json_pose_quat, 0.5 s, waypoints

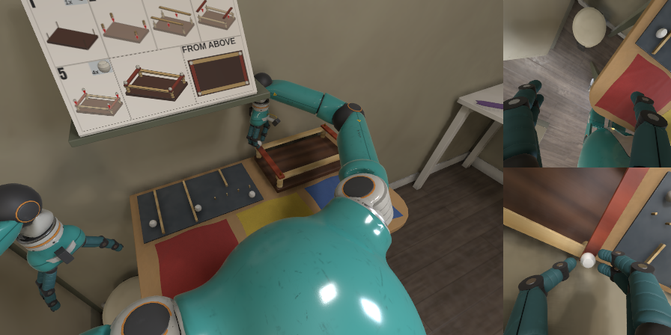R 581 -297 104, 1 4 -100, -36 93 4, 31, tips 0 -25 146, 12 24 147, -12 23 146. L 332 329 184, 1 -1 -100, 34 -94 1, 126, tips 0 75 145, 12 -74 147, -12 -74 147. Base. Camera -74 147 719, 61 -38 -69, -55 -84 -3
{"right": {"position": [0.581, -0.297, 0.104], "rotation": [0.011, -0.182, 0.983, 0.020], "gripper": 0.031, "thumb": [0.000, -0.025, 0.146], "index": [0.012, 0.024, 0.147], "middle": [-0.012, 0.023, 0.146]}, "left": {"position": [0.332, 0.329, 0.184], "rotation": [0.003, 0.985, 0.173, 0.002], "gripper": 0.126, "thumb": [0.000, 0.075, 0.145], "index": [0.012, -0.074, 0.147], "middle": [-0.012, -0.074, 0.147]}, "base": [0.000, 0.000, 0.000]}

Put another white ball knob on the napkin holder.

{"right": {"position": [0.467, -0.207, 0.088], "rotation": [0.026, -0.181, 0.983, 0.033]}, "base": [0.000, 0.000, 0.001]}
